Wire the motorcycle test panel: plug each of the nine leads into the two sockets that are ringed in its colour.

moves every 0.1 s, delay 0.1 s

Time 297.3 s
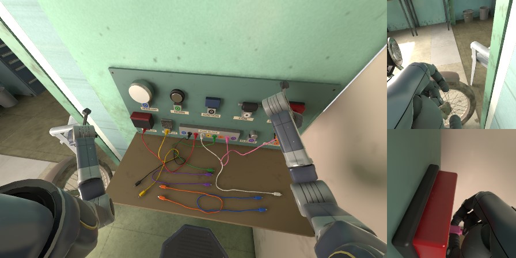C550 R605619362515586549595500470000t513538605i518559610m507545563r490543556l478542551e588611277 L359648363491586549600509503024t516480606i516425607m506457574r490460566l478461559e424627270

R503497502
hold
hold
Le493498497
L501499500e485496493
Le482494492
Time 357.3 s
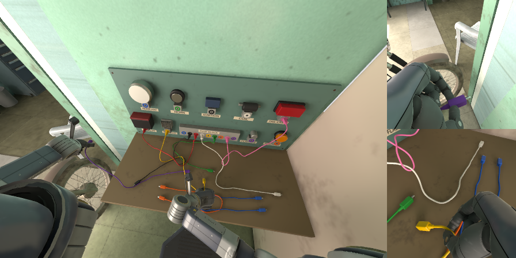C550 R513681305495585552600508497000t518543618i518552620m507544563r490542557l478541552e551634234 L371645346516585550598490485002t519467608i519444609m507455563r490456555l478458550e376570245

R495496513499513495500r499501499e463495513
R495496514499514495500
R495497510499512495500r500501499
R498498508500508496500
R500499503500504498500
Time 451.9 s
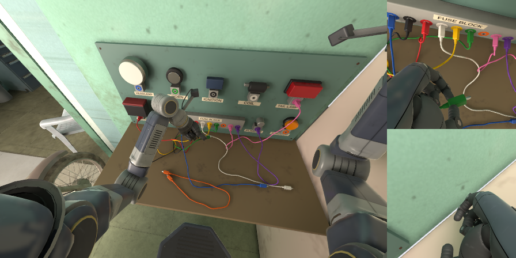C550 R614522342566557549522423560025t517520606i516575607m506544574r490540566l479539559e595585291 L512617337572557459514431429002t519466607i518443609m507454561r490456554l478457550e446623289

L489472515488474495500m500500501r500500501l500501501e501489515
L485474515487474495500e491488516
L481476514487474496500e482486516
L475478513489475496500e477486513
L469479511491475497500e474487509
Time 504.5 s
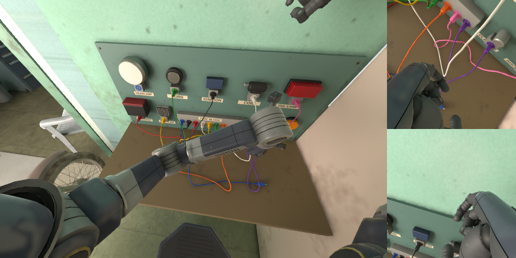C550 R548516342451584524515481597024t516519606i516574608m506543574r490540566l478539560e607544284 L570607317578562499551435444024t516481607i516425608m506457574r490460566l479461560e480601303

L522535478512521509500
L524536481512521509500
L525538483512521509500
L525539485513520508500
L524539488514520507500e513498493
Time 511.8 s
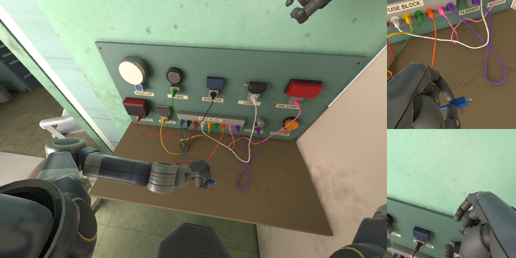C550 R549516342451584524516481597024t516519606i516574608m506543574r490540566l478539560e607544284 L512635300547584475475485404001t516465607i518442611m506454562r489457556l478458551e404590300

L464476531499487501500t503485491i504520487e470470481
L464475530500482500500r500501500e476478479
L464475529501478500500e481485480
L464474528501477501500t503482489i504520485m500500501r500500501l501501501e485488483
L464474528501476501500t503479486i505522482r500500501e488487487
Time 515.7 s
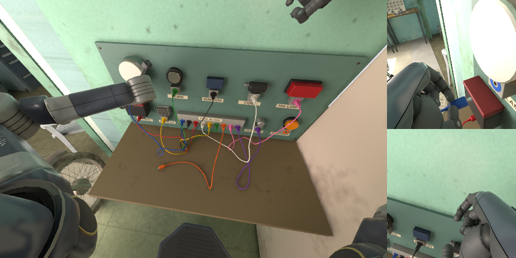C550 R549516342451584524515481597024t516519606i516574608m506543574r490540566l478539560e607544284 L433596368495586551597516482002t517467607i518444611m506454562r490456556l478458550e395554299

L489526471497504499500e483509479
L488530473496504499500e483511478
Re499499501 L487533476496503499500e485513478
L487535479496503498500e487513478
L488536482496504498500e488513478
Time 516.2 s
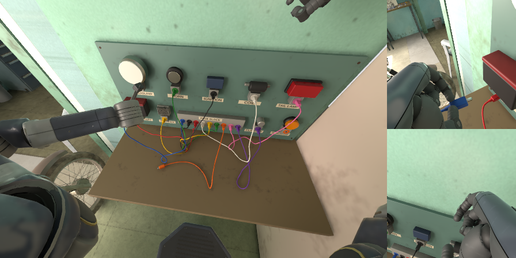C550 R549516342452584524515481597024t516519606i516574608m506543574r490540566l478539560e607544284 L428611354500589546596513475002t517467607i518444611m506454562r490456556l478458550e386560288

L488537484496504499500e491512481
L489538486496504499500e492513482
L489539488496504499500t501481489i504520486e494513484
L490540490496503498500e496513487
L492540492497503498500t502478486i505522482e498512491
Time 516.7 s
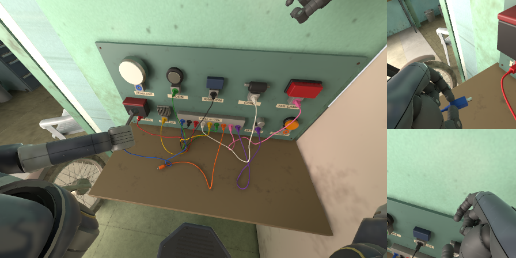C550 R549516342452584524515481597024t516519606i516574608m506543574r490540566l478539560e607544284 L422632346506592539594508467002t517466607i519444611m506454562r490456556l478458550e381567277

L494539493497504499500t504476483i506525479
L496536495497503499500t504473481i506527476
L497531497497502499500t505471478i507529473e503521495
L498525498e503524492
L499520498499501500500t504474481i506527476e504520494
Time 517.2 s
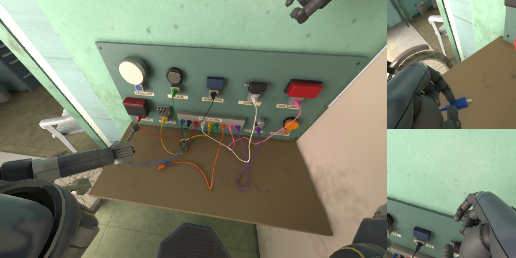C550 R549516342452584524515481597024t516519606i516574608m506543574r490540566l478539560e608544284 L419653343511594532592503461002t516466607i519444611m506454562r490456556l478458550e381576273

L500515498t503478485i505524480m500500499r499500499l500499499e503512498
L501511499t502482489i504520485e503507502
L501508500t503484490i504519486
L500504499l500500501
L500501499
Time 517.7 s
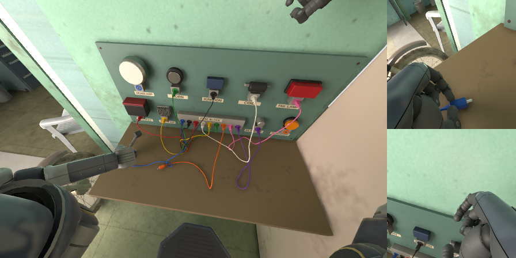C550 R549516342452584524515481597024t516519606i516574608m506543574r490540566l478539560e608544284 L419661343511594531592502460002t516466607i519444611m506454561r489457555l478457550e382583271

Lt502483490m500500501r500500501
L500499499
hold
Lt502487493i503514490
Lt501495498i501505497
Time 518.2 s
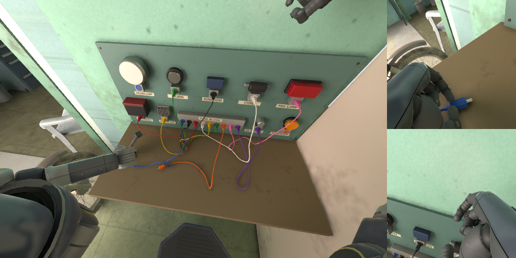C550 R549516342452584524515481597024t516519606i516574608m506543574r490540566l478539560e608544284 L418662343511594531592502461002t516466607i518444611m506454562r489457556l477457551e382583271

Lt500501500i500499500
Lt500502500i499498500
Lt500504500i499496500
Lt500505500i499495500
Lt500508500i499490498m500501505r500502504l500501501
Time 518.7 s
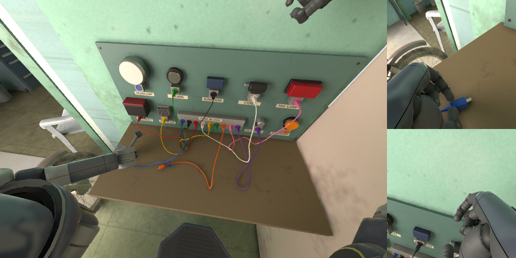C550 R549516342452584524515481597024t516519606i516574608m506543574r490540566l478539560e608544284 L418662343511594531592503461005t517468607i518442611m506454562r489457556l477457551e382583271

Lt500504499i499493497m500501506r500501504l501502503
Lt501500499i500496498m500502508r500501504l501502504
Lt501497499i500500499m500501507r501503504l501502506
Lr501502504
L500501499502500499500m500500503r500502504l500500503
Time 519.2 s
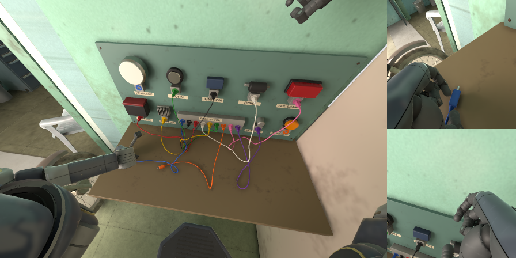C550 R549516342452584524515481597024t516519606i516574608m506543574r490540566l478539560e608544284 L418662343511594531592503461013t517473606i517434608m506457571r490459561l478460555e382583271

L501502498505501498500m500500502r500500502l501500502e500511486
L501504498509501496500r500500502e500520473
L501505498511501495500e502523467
L501504498510501496500l500501501e503520470
L501503498508501497500e504515478
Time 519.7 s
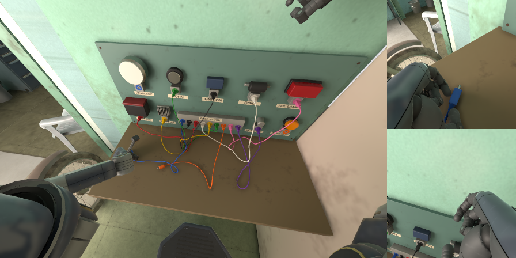C550 R549516342452584524515481597024t516519606i516574608m506543574r490540566l478539560e608544284 L419663343516589542592502460011t518472606i517434608m506457574r490460565l479461559e383590261

L501501499
L501500499r500499501
hold
hold
L500499499500496500500
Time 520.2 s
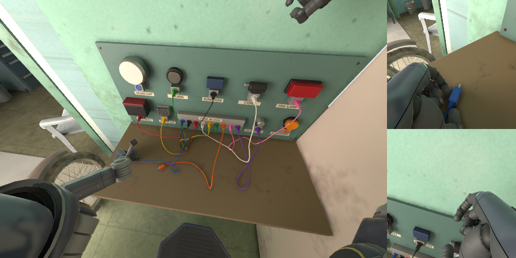C550 R549516343452584524515481597024t516519606i516574608m506543574r490540566l478539560e607544284 L419664343519586548591503459011t518472606i517434608m506457574r490460566l478461560e383594255

L500498499500492500500
L501498499500487500500
L501498500500483500500
L502498500500481500500
L502499500500481500500
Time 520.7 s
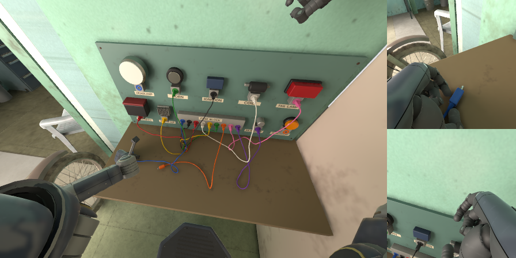C550 R549516343452584524515481597024t516519606i516574608m506543574r490540566l478539560e608544284 L419664343510586550597502476011t518472606i517434608m506457574r490459566l478461560e388601257

L501500499500481500500e519520514
L501500499500481500500
L501499500501482501500e527525508
L501499500500482501500e531527505
L501500500500481500500e534526505
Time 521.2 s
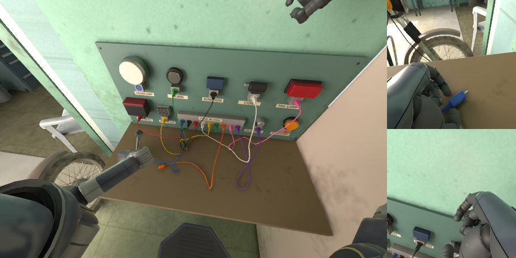C550 R549516342452584524515481597024t516519606i516574608m506543574r490540566l478539560e607544284 L419663343492586551599503512011t518472606i517434608m506457574r490459566l479461560e399613263

L501501500500482500500e535524505
L500502499500485500500e530519504
L500502499500490500500e522512503
L500501499501495501500
hold
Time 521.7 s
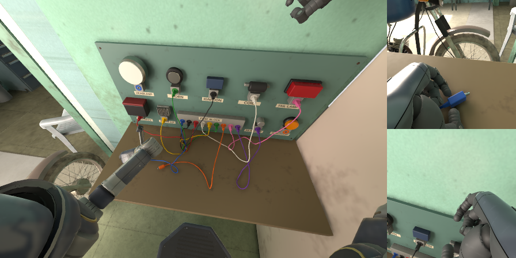C550 R549516342451584524516481597024t516519606i516574608m506543574r490540566l478539560e607544284 L418664343478586545592503540011t518472606i517434608m506457574r490459566l479461560e415624265

L500500499500500500500
hold
Lt499501501
L499500500500499500500t499497501i500505500
L498499499500495500500t500496501i501505500e508504503
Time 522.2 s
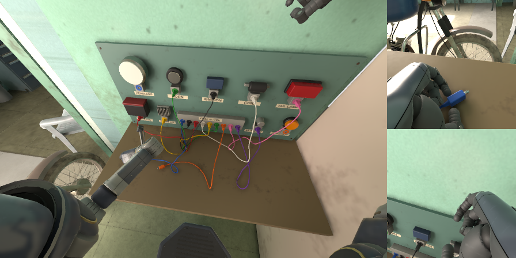C550 R549516342452584524515481597024t516519606i516574608m506543574r490540566l478539560e607544284 L419664343477586545591503541011t518471606i517434608m506457574r490459566l479461560e416624265

L497500498500491500500i501505500e514506504
Lt500497500i501505500
L499500499i500505500
Lt499498500i500505500
Lt500496498i501506497r500500499
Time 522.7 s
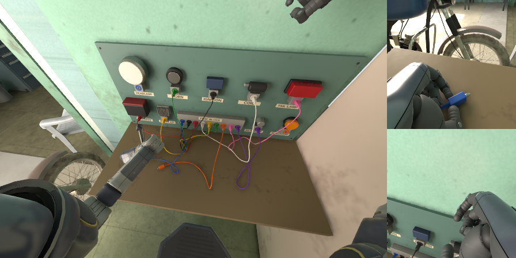C550 R549516342451584524515481597024t516519606i516574608m506543574r490540566l478539560e607544284 L418664343473586543587503549003t518467607i518441608m506457574r490459566l479461560e420626266

Lt502483491i504517489m500500497r500500497l501499498
Lt503473482i506525480
Lt503476484i506523482m500500497r500500497l501499497
Lt503476484m500500497r500500497
Lm500500497l500500498
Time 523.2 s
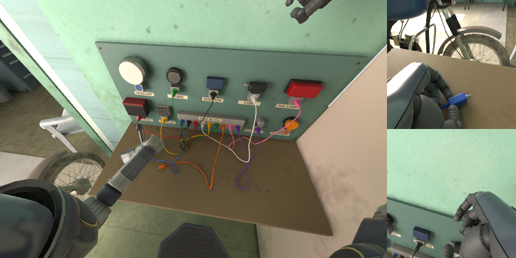C550 R549516342451584524515481597024t516519606i516574608m506543574r490540566l478539560e607544284 L418664343473586543587503549001t518466607i518442608m507457571r490459563l479460557e420626266

Lt502480487i505520486m500500497r500500497l500500498
Lt502483489i504518488m500500497l500500498
L499498499m500500497r499500497l500499498e504502500
L499495499t501486492i503515491m500500497l500499498e506503499
L501488500m500500497r500499497l500499498e507503499
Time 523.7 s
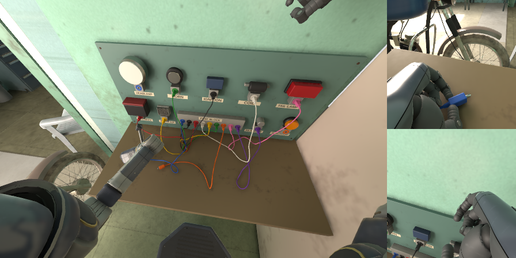C550 R549516342451584524515481597024t516519606i516574608m506543574r490540566l478539560e607544284 L418663343473586543587503549001t518466606i518442609m507456566r490460559l479460554e420626266

L503481501501502500500i503515490l500499498e507503500
L506471503501505499500e505501501
L509462506501509498500m500499499r499499499l500499499e498497507
L513456509501513498500e491493513
L515453512501515497500e487489518
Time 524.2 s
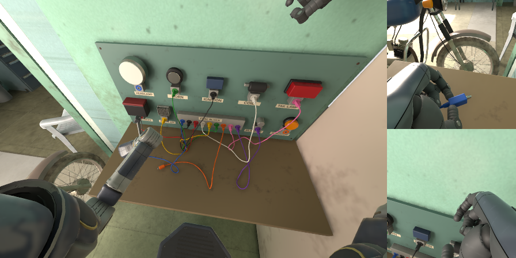C550 R549516342451584524515481597024t516519606i516574608m506543574r490540566l478539560e607544284 L421649345480586547592500540002t518466606i519443609m507456563r490458557l478458551e422627266

L516451514501517497500t502484491i503516489r500499499
L515450515501517498500m500499499e500492521
L513450516501517500500t502486492i503515490e516500520
L511450517501517503500t502484491i503516489e524501522
L509449517500517505500t503481489i504519487e523497525
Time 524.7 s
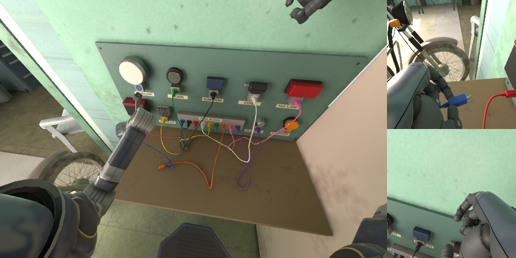C550 R549516342452584524516481597024t516519606i516574608m506543574r490540566l478539560e607544284 L430622354498586551600497509002t518466606i519443609m507455562r490457556l478458551e422623277

L507450517500517505500t503478486i505521484e518491529
L505453519501515505500t504476483i506524481e509485531
L504458521501513505500t504473481i507526478e500479530
L503467521500510504500t504471478i507527475
L503478519500507503500
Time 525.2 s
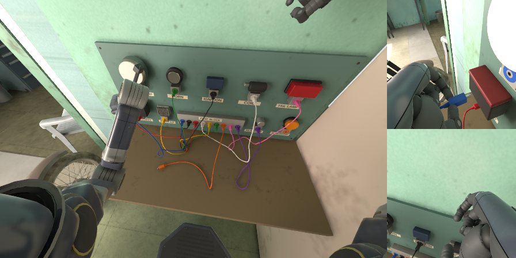C550 R548516342451584524515481597024t516519606i516574608m506543574r490540566l478539560e607544284 L434597365504586551598506481002t518466607i518442609m507455562r490457556l478458551e428616293

L502489515501504501500t503474482i506525479r500499499l500500499
L501496510501502500500t503478486i505523483m500500498r500499498l500499498
L501499504t502482489i504519487m500499498
Lt502486492i503515490
Lm500500501l500501500
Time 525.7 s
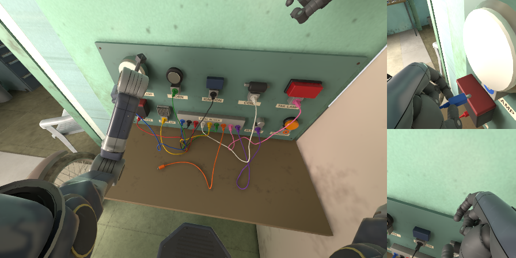C550 R549516342451584524515481597024t516519606i516574608m506543574r490540566l478539560e607544284 L435593371505586550597508476002t518466607i518442609m507454560r490457554l478457549e428611298

hold
Lm500501502r500500501l501501501
hold
L500499502499499500500
L500499507499499501500
L501499513498498501500
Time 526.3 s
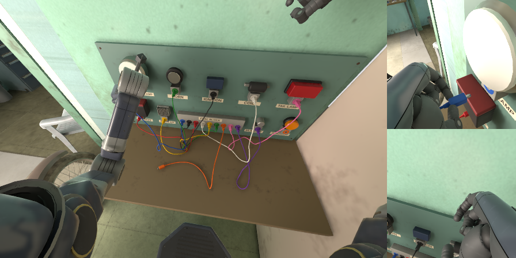C550 R549516342452584524515481597024t516519606i516574608m506543574r490540566l478539560e607544284 L435593372505586550597508477002t518466607i518443609m507455562r490457555l478458550e428611299

L502500517498498501500
L503499516498498501500
L502499512499497500500
L501499507501496500500
L500499504501495500500
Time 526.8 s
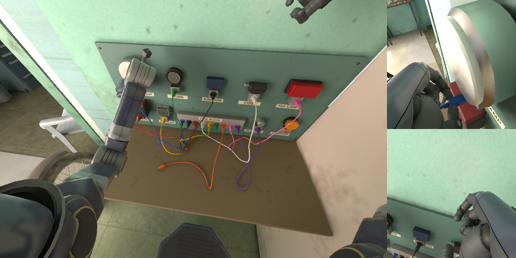C550 R549516342451584524516481597024t516519606i516574608m506543574r490540566l478539560e607544284 L436593380502588547598509480002t518466607i518443609m507455562r490457555l478458550e430606304

L501498503501496500500t502484491i504517489r500500501
Lt503481489i504519486
Lt504479487i505522484
Lt505476484i506524481
Lt505474481i506526478
